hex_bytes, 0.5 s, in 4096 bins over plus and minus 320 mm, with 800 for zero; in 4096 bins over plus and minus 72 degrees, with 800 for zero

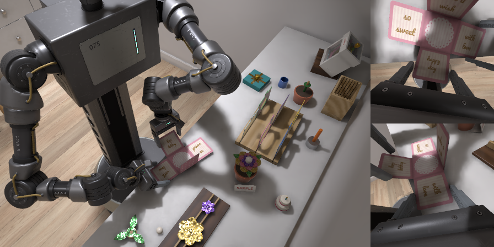R -99 990 506, 62 66 42, 56 0 -83, 87. L -68 949 643, 11 99 -13, -81 1 -59, 89. Camera 1806, 0 80 60, 100 0 0

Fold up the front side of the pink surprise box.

80080080080080080043C7C180389E8008008001C1
